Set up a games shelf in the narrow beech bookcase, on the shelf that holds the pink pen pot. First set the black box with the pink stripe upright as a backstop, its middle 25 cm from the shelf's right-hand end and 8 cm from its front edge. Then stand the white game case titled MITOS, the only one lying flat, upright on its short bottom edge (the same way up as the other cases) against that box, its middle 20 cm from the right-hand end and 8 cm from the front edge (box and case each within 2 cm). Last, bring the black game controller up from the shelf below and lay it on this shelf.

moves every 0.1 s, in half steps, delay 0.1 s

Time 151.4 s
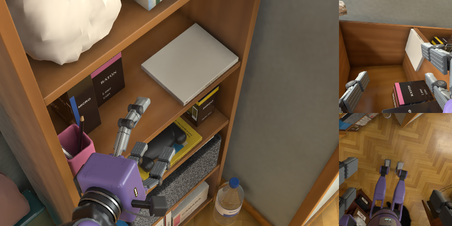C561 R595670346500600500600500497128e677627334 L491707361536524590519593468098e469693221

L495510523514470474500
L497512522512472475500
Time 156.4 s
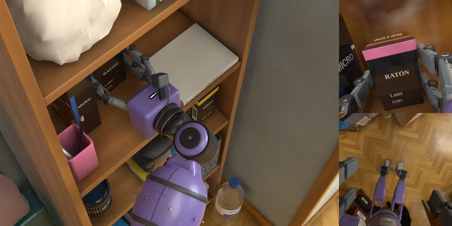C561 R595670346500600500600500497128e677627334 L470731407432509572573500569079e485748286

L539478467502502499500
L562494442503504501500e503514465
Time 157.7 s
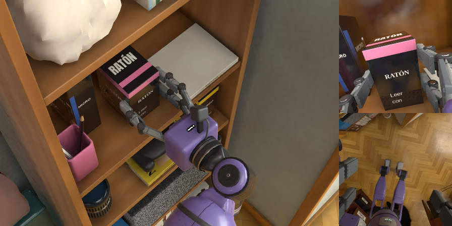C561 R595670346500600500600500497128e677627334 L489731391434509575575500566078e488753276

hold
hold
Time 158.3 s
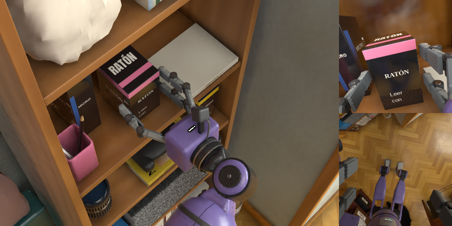C561 R595670346500600500600500497128e677627334 L490731390434509575575501566091e488753276

L554506462481498517500e507502513
L542510485474500522500e500494523
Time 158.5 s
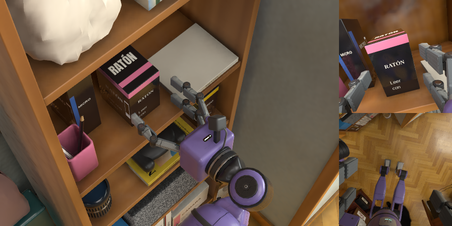C561 R595670346500600500600500497128e677627334 L497732384433509573574510566091e489754276

L532512500472504523500e498490530
L529512505472504523500
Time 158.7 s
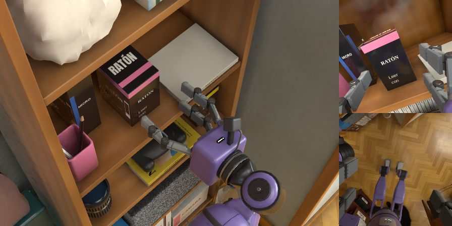C561 R595670346500600500600500497128e677627334 L501733383432511573573523564089e489754278

L530510507472506523500e509504526
L530510507471506521500e524516519
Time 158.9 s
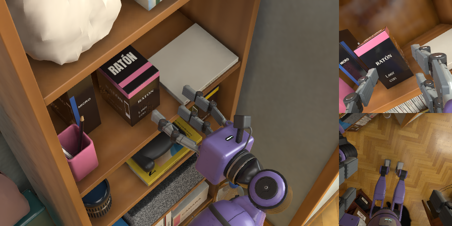C561 R595670346500600500600500497128e677627334 L504734384432513573571537560060e488753282

L527512505473504520500e529520517
L528512507473506520500e529520517
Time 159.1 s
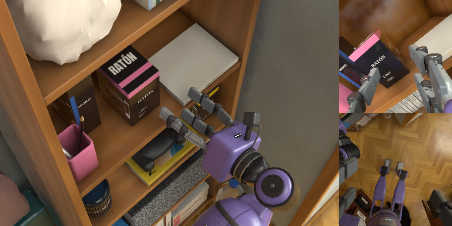C561 R595670346500600500600500497128e677627334 L507736384433516572569549554060e491755284

L529514511471508521500e531522517
L527514512471506521500e533520520
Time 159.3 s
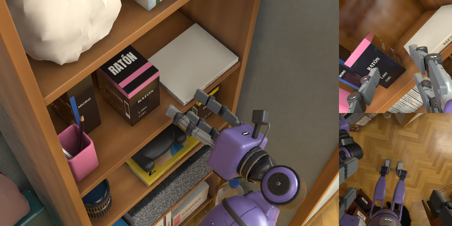C561 R595670346500600500600500497128e677627334 L510737385433518572566559546060e494757286

L528514513473506520500e534520520
L529516517472510518500e534518518
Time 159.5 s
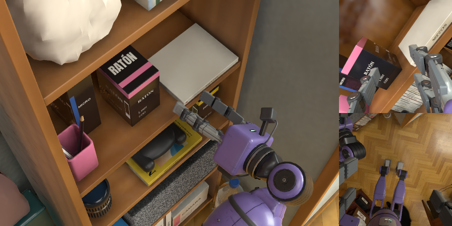C561 R595670346500600500600500497128e677627334 L513739387433521572562569537060e498759288

L530518519472510516500e534518520
L529518522472510516500e538516523
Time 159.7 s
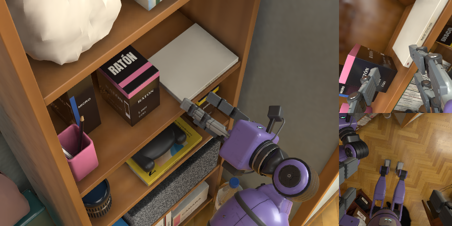C561 R595670346500600500600500497128e677627334 L517741389435524572558577527060e502761290

L529518524470512517500e538514523
L528518524470512517500e538514523
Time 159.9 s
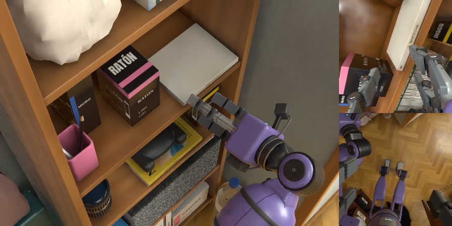C561 R595670346500600500600500497128e677627334 L520743391436528571553583515060e506763293

L528520524472510516500e540512522
L528520524472510516500e542510523
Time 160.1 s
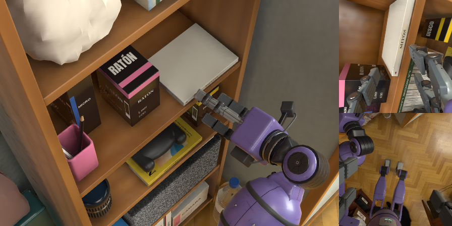C561 R595670346500600500600500497128e677627334 L523745394437532571548588503060e510764296

L529520524471512514500e542510523
L529518524471512514500e543510525
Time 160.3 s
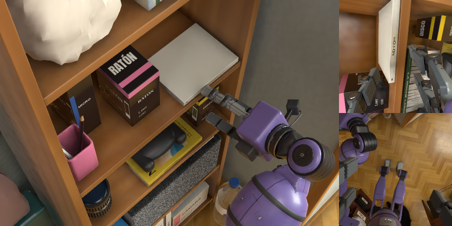C561 R595670346500600500600500497128e677627334 L526747397437536569542590491060e515766298

L528518524470512517500e543506527
L527518522472510516500e542504523
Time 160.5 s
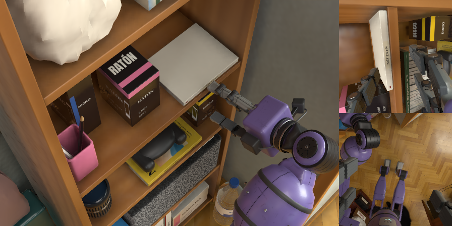C561 R595670346500600500600500497128e677627334 L529749400438540568536591479060e520767301

L517510513484506508500e526502514
hold
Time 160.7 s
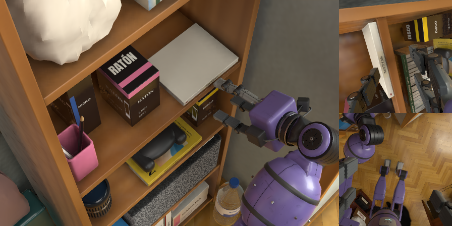C561 R595670346500600500600500497128e677627334 L532751402438544565530590469060e525767304

L499500498500500500500
hold
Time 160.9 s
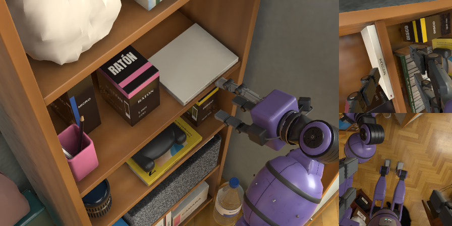C561 R595670346500600500600500497128e677627334 L532751402438544565530590468060e526767305

L499502503503500501500
L491504510512500509500e502510480
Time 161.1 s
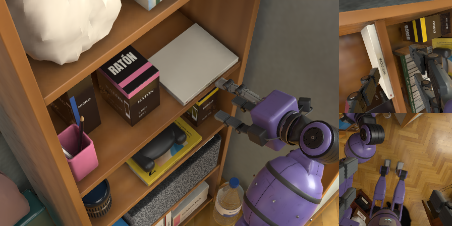C561 R595670346500600500600500497128e677627334 L532751402438544565530590468060e526767305

L481506513519500517500e503518465
L477506514522500520500e492512465
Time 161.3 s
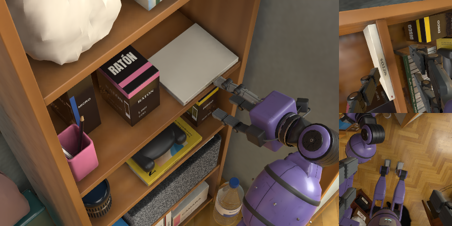C561 R595670346500600500600500497128e677627334 L531752403436537567526593473060e526768303

L478506516522500522500
L476506521522500522500
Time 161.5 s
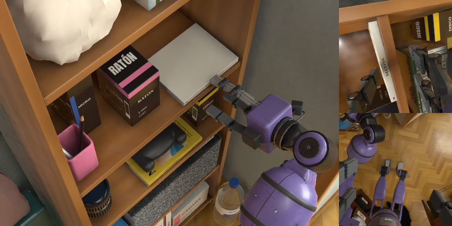C561 R595670346500600500600500497128e677627334 L528752405434526570518597481060e525769299

L474506528522502522500
L469506538519502519500
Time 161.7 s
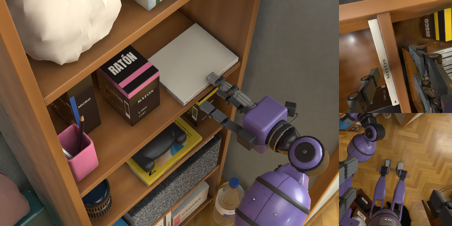C561 R595670346500600500600500497128e677627334 L526753408432514572510599489060e523769298

L467506544515502514500
L479510531
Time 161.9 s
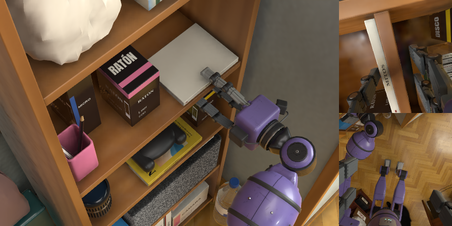C561 R595670346500600500600500497128e677627334 L522754412431504573503600496060e520768298

L496516508503500501500
L512510487500500500500
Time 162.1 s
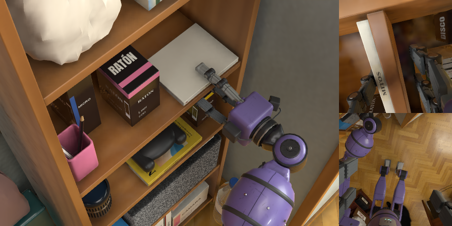C561 R595670346500600500600500497128e677627334 L520755415432502573501600499060e519767299

L523506475
L528506471
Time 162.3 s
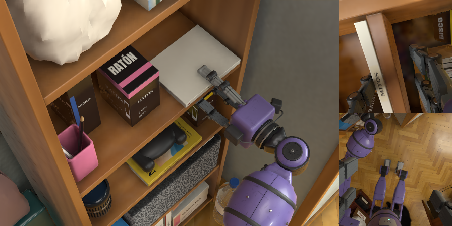C561 R595670346500600500600500497128e677627334 L522755413432501573501600499061e520768298

L526504472e504508488
L524494472500500500500
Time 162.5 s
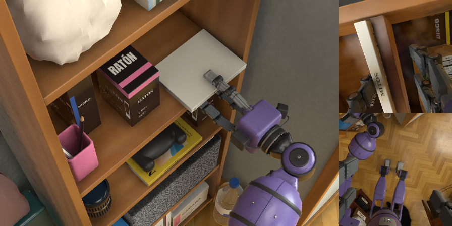C561 R595670346500600500600500497128e677627334 L525755410432501573501600499061e521769296

L523482475501500502500
L515470482
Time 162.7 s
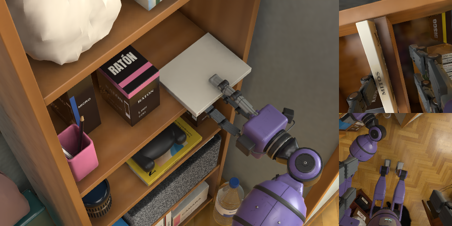C561 R595670346500600500600500497128e677627334 L527754407432501573500600499060e521770295

L507472491
L502482499
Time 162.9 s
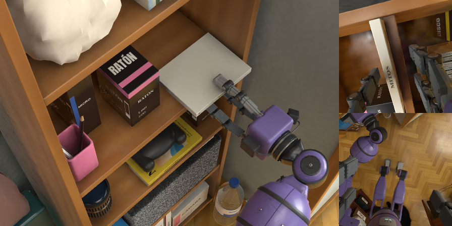C561 R595670346500600500600500497128e677627334 L529751405432500573500600499060e521770295

hold
hold
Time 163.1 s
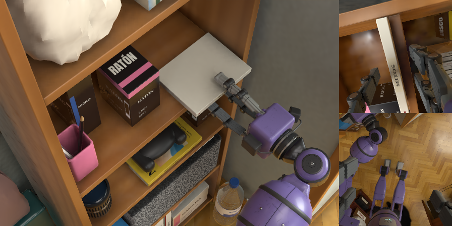C561 R595670346500600500600500497128e677627334 L529749406432500573500600499060e522770295

L500500500502500499460
L500500500502500499460
